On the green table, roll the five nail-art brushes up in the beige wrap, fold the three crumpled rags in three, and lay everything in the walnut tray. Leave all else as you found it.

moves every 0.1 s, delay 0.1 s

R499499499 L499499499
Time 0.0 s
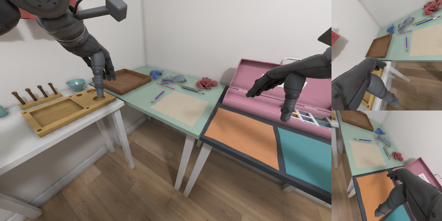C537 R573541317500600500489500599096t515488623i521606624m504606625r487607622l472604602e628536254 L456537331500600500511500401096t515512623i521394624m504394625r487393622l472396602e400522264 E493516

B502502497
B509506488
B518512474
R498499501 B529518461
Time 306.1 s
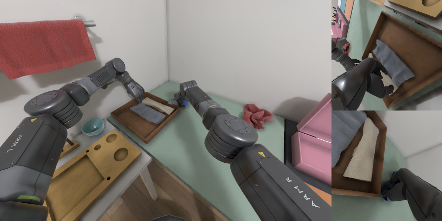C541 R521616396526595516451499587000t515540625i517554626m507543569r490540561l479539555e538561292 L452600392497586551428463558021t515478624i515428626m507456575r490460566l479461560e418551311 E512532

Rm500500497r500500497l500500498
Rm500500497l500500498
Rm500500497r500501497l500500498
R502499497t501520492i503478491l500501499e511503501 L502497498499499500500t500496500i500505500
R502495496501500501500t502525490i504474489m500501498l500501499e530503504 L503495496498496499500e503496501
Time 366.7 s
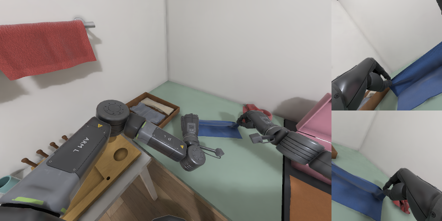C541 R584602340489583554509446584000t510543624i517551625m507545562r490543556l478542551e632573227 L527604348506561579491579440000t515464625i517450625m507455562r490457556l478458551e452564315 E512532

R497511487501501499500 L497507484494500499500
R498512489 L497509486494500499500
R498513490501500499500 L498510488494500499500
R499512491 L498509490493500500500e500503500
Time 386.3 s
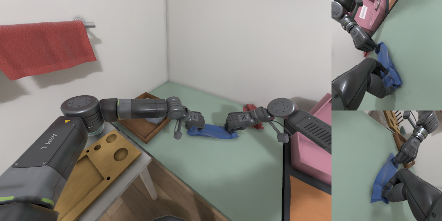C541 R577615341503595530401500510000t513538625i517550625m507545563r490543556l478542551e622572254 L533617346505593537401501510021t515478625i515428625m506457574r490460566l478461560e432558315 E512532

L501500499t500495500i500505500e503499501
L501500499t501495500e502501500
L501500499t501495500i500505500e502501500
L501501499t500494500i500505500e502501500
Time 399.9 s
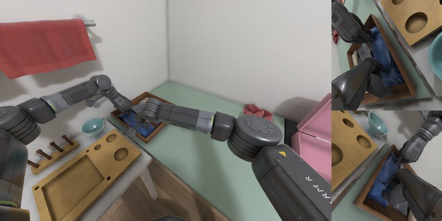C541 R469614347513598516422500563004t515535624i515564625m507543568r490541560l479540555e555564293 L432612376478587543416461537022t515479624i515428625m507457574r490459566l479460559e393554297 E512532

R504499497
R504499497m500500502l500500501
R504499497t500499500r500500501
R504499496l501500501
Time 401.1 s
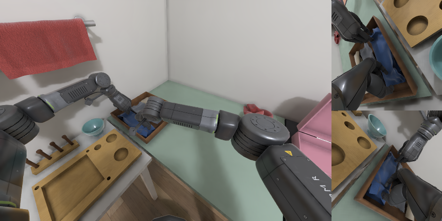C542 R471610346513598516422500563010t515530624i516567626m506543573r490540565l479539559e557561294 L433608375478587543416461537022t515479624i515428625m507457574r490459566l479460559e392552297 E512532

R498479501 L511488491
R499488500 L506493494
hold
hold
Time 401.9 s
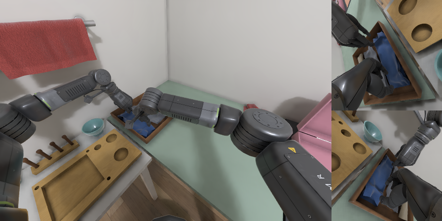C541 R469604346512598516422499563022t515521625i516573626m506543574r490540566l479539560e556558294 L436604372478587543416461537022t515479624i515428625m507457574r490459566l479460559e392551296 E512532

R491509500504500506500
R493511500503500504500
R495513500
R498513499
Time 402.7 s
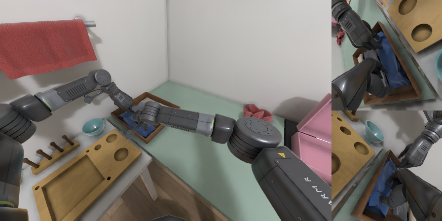C541 R465613347505597522422490562022t515521625i516573626m506543574r490540566l479539560e555566293 L436604373478587543416461537022t515479624i515428625m507457574r490459566l479460559e392551296 E512532

R505501496
R505500496t500499500
R506500495
R505499495
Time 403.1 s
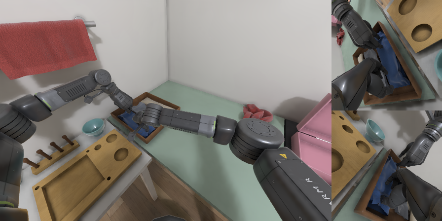C541 R466614346505597522422490562021t515522624i516573626m506543574r490540566l479539560e557566293 L436604373478587543416461537022t515479624i515428625m507457574r490459566l479460559e392551296 E512532

R504499496t500498500i499500499
hold
Rt500498500
R501496499t500498500
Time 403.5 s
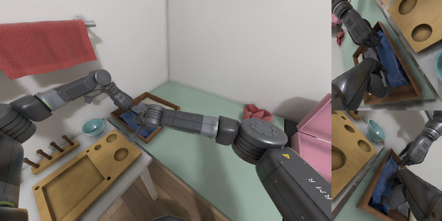C541 R467614345505597522422490562021t515522624i515573625m506543574r490540566l479539560e559567293 L436604373478587543416461537022t515479624i515428625m507457574r490459566l479460559e392551296 E512532

R501492499
R501486500
R500480501e498487502
R500476502t500501500e498485502
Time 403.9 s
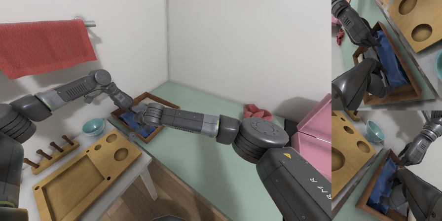C541 R467611346505597522422490562023t515520624i515573625m506543574r490540566l479539560e559564293 L436604373478587543416461537022t515479624i515428625m507457574r490459566l479460559e392551296 E512532

R501476502e498486501
R501483501e498492500
Re499496500
hold
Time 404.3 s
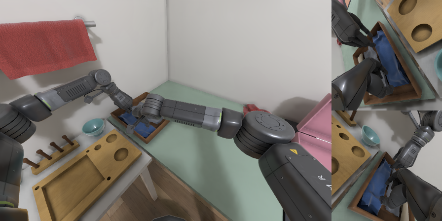C541 R467604347505597522422490562022t515521624i515573625m506543574r490540566l479539560e559560294 L436604373478587543416461537022t515479624i515428625m507457574r490459566l479460559e392551296 E512532

hold
hold
R506496497500501501500t500504500i500496500 L504498497t500496500i500504500
R511494496 L507498494
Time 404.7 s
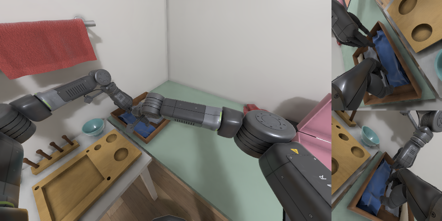C541 R467603346505597522422490562022t515521624i515573625m506543574r490540566l479539560e559560294 L436604372478587543416461537021t515479624i515428625m507457574r490459566l479460559e392551296 E512532

R517493496500502501500t500504500i500496500 L510498493t500496500i500504500
R518493496500502500500t500504500i500496500 L510498492t500499500i500501500
R521492496500503501500t500504499i500495499l500500499 L511498492499498499500t501489498i501511498m500500499r500500499l500500499
R523491496t502518495i503482495m500500498r500500498l500500498 L512497492498496498500t500499500i500501500m500499500r500500501l500501500
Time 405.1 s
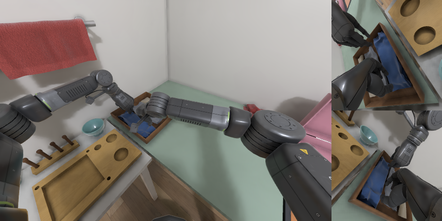C541 R473601345504598522424489564014t515526624i515568625m506543574r490540566l479539560e566559293 L439604370478587543416461537015t515475624i515432625m507457574r490459566l479460559e391551296 E512532

R527491496500503501500t500501500i500498500m500501500r499500500l500499500 L513497492497494497500t501491498i501509498r500501500
R530491495t501513497i501488497m500501499r500500498l500500499 L514497492497493497500t499503501i499496501r500500501l500500501
R533491495500503501500t499491503i498508503m500500501r500500501l500500501e529495493 L515497491496491496500e502497502
R536491495500503501500e532495491 L516496491496490496500
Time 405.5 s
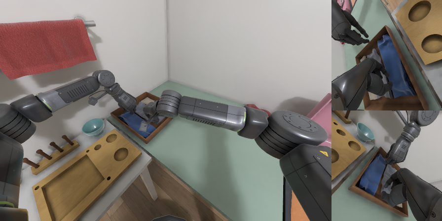C541 R484598344504598522426488567000t516537622i516557623m506544573r490540565l478539559e576558291 L444604367478590538411465531008t515469624i516437625m507456574r490460566l479461560e392551296 E512532

R540492495500503501500m500500501e534496488 L517495491495489495500
R543492494499503501500 L518496491495489495500t500501500
R546492495499504501500t500499500 L519495491495489495500
R548493495499504501500 L520495491495488495500
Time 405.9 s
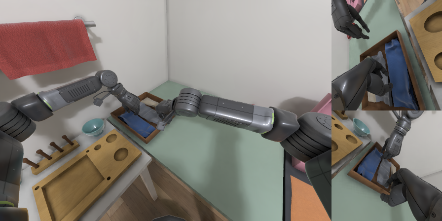C541 R500595343503598521430487570012t515527625i515565626m506544574r490540566l478539560e591557285 L451603364479594529406473519012t515472624i515434625m507456574r490459566l479461560e393550297 E512532

R552493495500504501500 L521494492494488495500
R555493495500503501500e541498473 L522494492494487494500
R557493495500504501500e540497470 L523494491494487494500
R558494495500504502500e538498467 L523493491494486494500
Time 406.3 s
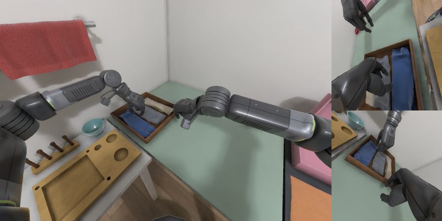C541 R517593341503598521433486573012t515528624i515565626m506544574r490540566l478539560e603557278 L458601361482596519402480507013t515472624i515434625m507456574r490459566l479461560e394550298 E512532

R558495495500504502500e534500466 L523492492494486494500
R559496496500504501500e533500464 L524493493493486493500
R560496497499504501500 L524492493493485493500
R560497497500504501500 L524492494493485493500
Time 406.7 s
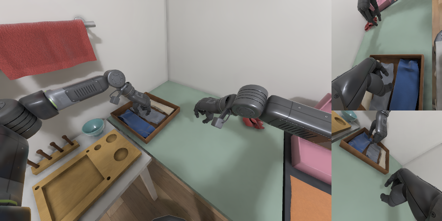C541 R542591340502598521438484577012t515528624i515565626m506544574r490540566l478539560e620557261 L468599358489599506401489487013t515472624i515434625m507456574r490459566l479461560e395549300 E512532

R559498497500504501500 L523491494494485494500
R558499497500504501500 L524491494494485494500e507494504
R555499497499503501500 L524491495494486494500
R553499498500503501500 L523491496493486493500
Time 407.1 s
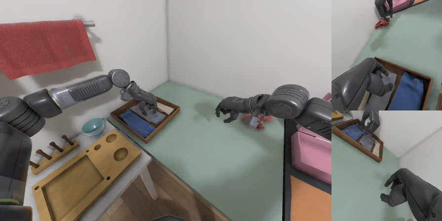C541 R565591339501598521443484580012t515528624i515565626m506544574r490540566l478539560e628558247 L478596355497600496406495468013t515472624i515434625m507456574r490459566l479461560e398547301 E512532

R551501498500504501500 L522492496493486493500
R549501499500504501500 L522491497494485493500
R545501498500504501500 L522491497494486494500
R542501499500503501500 L521491497494486494500
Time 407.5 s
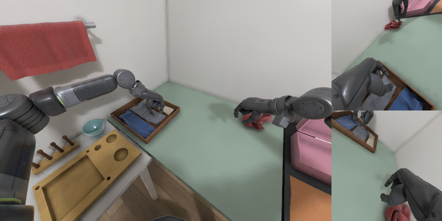C541 R585592339500598521447483583012t515528624i515565626m506544574r490540566l478539560e631559238 L487593354508599487413500450013t515472624i515434625m507456574r490459566l479461560e400547303 E512532

R537502499500503501500e504499489 L520491497494487494500
R534502500500503501500e503498491 L519491498494487494500e507492504
R530502500500503501500 L517491498494488495500
R528502500500503501500 L517490499495488495500
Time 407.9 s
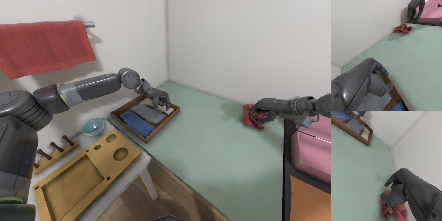C541 R598592339500598521450482585012t515528624i515565626m506544574r490540566l478539560e632558235 L494590353517597481422501437013t515472624i515434625m507456574r490459566l479461560e402545304 E512532

R523503499500503501500 L516492498495489495500
R521503499500503501500 L514493499496489495500
R518503500 L513493499496490495500
R516502500500502500500 L512493499496490496500
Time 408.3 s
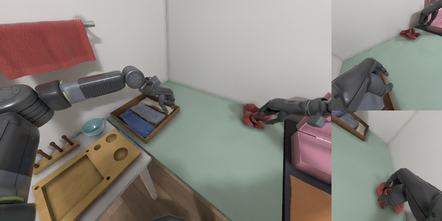C541 R608594339499598520454481587012t515528624i515565626m506544574r490540566l478539560e633559233 L501587353526594478433501425013t515472624i515434625m507456574r490459566l479461560e404542305 E512532

R512502500500502500500 L512493500496491496500
R510502500500502500500 L509494500497492496500
R505501500 L505496499
L502497499499498499500
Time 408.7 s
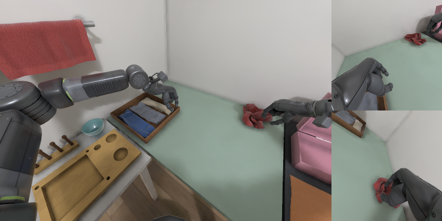C541 R615596339499598520456481588012t515528624i515565626m506544574r490540566l478539560e633559232 L507584353535591477444501417013t515472624i515434625m507456574r490459566l479461560e406541306 E512532

hold
hold
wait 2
L498499499
R498498500 L497500499
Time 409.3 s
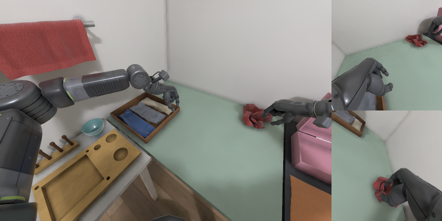C541 R615596339499598520457481588012t515528624i515565626m506544574r490540566l478539560e633559232 L508584353535591477445500417013t515472624i515434625m507456574r490459566l479461560e407541306 E512532

R497498500
hold
L498499500
hold
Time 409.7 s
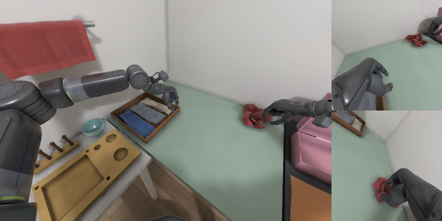C541 R614595340499598520456481588012t515528624i515565626m506544574r490540566l478539560e633559232 L507584353535591477445500417013t515472624i515434625m507456574r490459566l479461560e407541306 E512532

hold
R499501499501498497500t500502500i500498500
R499504498502496494500t501510497i501489497m500500499r500500499l501500499
R498507497502493491500t500503500i500497500m501500500r500500501l501500500
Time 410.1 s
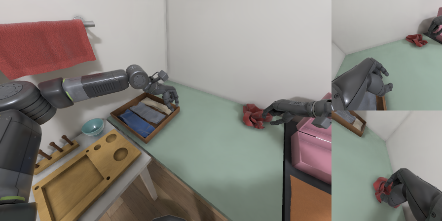C541 R614596340501598521455481587010t515529624i515564626m506544574r490540566l478539560e633559232 L507584353535591477445500417013t515472624i515434625m507456574r490459566l479461560e406541306 E512532

R498507497503491489500t500508498i501492498m500500499r500500499l500500499
R498508498504490488500t501516495i502485494m500500497r500500497l500500498
R499509498504490487500t500498501i500503501m500500501r499500500l500500501
R498510499504489486500r500500501l500500501
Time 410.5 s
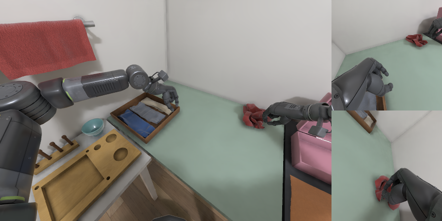C541 R615599339512596526442485580000t516540622i517552622m506544572r490540564l479539558e633560232 L507584353535591477445500417013t515472624i515434625m507456574r490459566l479461560e406541306 E512532

R499510500504489486500m500500502
R500509501504490487500
R500508500503491488500
R500506501503492489500
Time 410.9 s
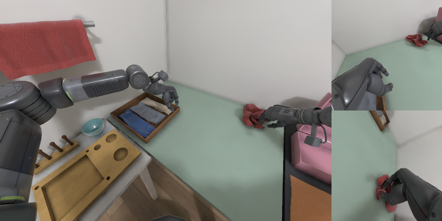C541 R615604340525591534430493571006t515532624i516562626m506544574r490540566l478539559e633561231 L507584353535591477445500417013t515472624i515434625m507456574r490459566l479461560e407541306 E512532

R500504501503493492500
R500502500502496495500
hold
hold
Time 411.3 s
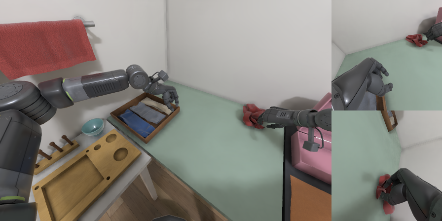C541 R616606340531587539424498565006t515531625i516562626m506544574r490540566l478539559e633562231 L507584353535591477445500417013t515472624i515434625m507456574r490459566l479461560e406541306 E512532

hold
R501502502
R503507503e499499504
R503510504
R504510504
